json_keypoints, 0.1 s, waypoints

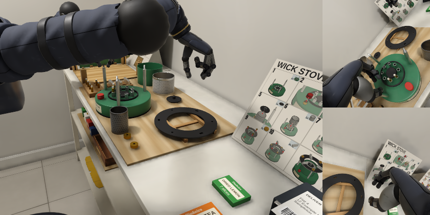R 610 -241 226, -1 1 -100, 86 -51 -1, 29, tips 15 24 125, 24 69 125, 6 69 126, -10 40 66, -21 39 60. L 444 132 188, 2 -1 -100, -90 43 -2, 19, tips 15 -30 124, 24 -64 125, 7 -64 126, -10 -39 65, -21 -39 59. Base. Camera 103 -832 479, 49 76 -43, 85 -53 2
{"right": {"points": [610.9, -241.4, 345.7, 589.1, -228.3, 225.9, 631.5, -253.3, 225.6], "thumb": [14.9, 24.3, 124.6], "index": [24.2, 68.6, 125.2], "middle": [6.5, 68.6, 125.6], "ring": [-9.8, 40.1, 65.7], "little": [-21.5, 38.8, 59.8]}, "left": {"points": [441.0, 133.4, 307.9, 426.2, 140.7, 187.5, 461.1, 124.0, 188.4], "thumb": [14.9, -30.0, 124.3], "index": [24.1, -63.6, 125.1], "middle": [6.5, -63.7, 125.7], "ring": [-9.7, -39.1, 64.5], "little": [-21.1, -38.8, 58.8]}, "base": [0.0, 0.0, 0.000]}

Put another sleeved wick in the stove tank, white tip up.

{"right": {"points": [610.6, -241.1, 346.1, 589.1, -228.3, 226.2, 630.9, -253.0, 225.9], "thumb": [14.8, 24.5, 124.6], "index": [24.1, 68.6, 125.2], "middle": [6.5, 67.8, 125.6], "ring": [-9.9, 40.1, 65.5], "little": [-21.4, 38.8, 59.7]}, "left": {"points": [426.7, 203.8, 310.7, 411.6, 211.1, 190.3, 446.5, 194.4, 191.1], "thumb": [14.6, -30.1, 124.3], "index": [24.0, -63.6, 125.1], "ring": [-9.7, -40.0, 65.0], "little": [-20.9, -38.8, 59.0]}, "base": [0.4, 0.0, 0.000]}
